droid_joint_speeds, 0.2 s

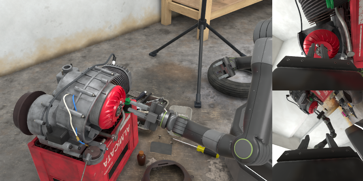R joints 26 3 37 102 -105 -165, 456 -36 315, -21 95 23, -67 3 -74, 58. L joints -23 33 98 -99 -38 16, 419 537 400, 85 49 19, -7 47 -88, 19. Torso joints 229. Camera -332 1043 1117, 67 -47 -58, -60 -80 -4

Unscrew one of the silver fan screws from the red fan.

[0.00, 0.00, 0.01, 0.00, 0.00, 0.00, 0.47, 0.10, 0.05, -0.06, 0.08, 0.03, -0.04, 0.82, 0.000]
